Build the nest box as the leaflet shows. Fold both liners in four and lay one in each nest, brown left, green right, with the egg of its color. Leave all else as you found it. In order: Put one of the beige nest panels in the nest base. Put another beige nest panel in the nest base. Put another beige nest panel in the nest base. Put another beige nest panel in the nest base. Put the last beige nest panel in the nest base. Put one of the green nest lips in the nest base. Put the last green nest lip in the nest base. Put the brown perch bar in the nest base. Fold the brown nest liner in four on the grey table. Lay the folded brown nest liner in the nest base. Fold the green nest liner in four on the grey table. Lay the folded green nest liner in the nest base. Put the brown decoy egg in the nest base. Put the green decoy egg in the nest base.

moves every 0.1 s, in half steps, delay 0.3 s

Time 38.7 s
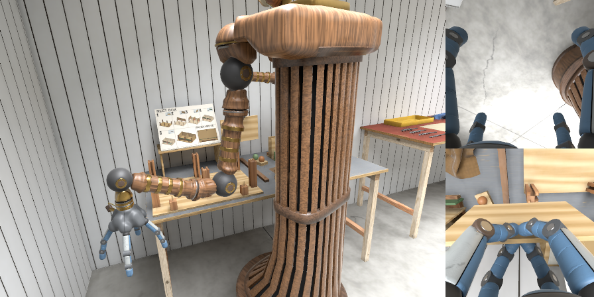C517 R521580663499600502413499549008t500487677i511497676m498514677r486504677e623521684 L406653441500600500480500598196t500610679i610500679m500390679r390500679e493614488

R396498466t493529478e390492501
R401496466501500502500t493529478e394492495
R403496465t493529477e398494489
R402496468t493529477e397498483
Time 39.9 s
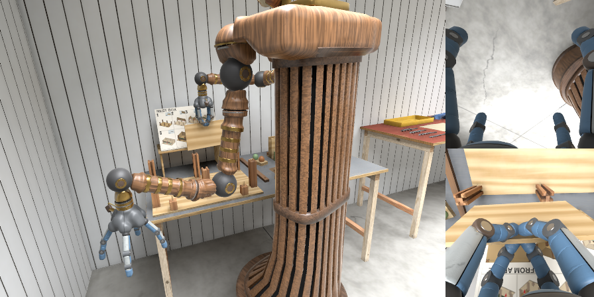C517 R462580644500600501413500549008t500487677i512497676m498514677r486504677e561517676 L406653441500600500480500598196t500610679i610500679m500390679r390500679e493615488

R402496470t492529478e411492433
R410498471t492529478e417490431
R417500472t492529478
R427504477t492529478
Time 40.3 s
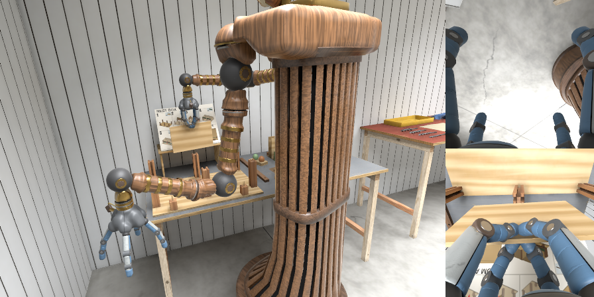C517 R439580637500600501413500549008t500487677i512497676m498514677r486504677e540515664 L406653441500600500480500598196t500610679i610500679m500390679r390500679e493615488

R439506480t492529478
R455506486t492529478
R467506490t492529478
R480506493t492529477m520461465
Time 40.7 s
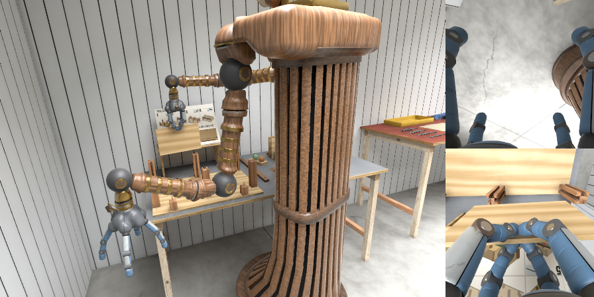C517 R420582631501600501413500549008t500487677i512497676m498514677r486504677e523514648 L406653441500600500480500598196t500610679i610500679m500390679r390500679e493615488

R490504496t492529477
R497500497t492529478
Rt492529478
R504496498501500502500t492529478
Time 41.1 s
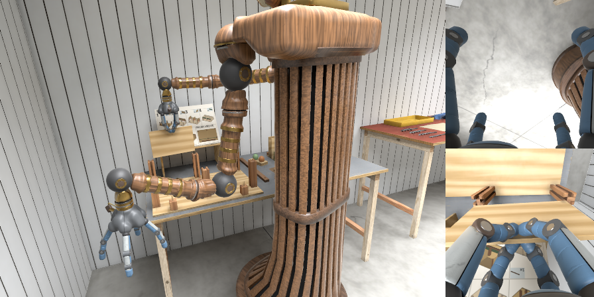C517 R412584628500600501413499549008t500487677i512497676m498514677r486504677e516514639 L406653441500600500480500598196t500610679i610500679m500390679r390500679e493615488

R504496500t492529477
Rt492529477
Rt492529477
Rt492529477
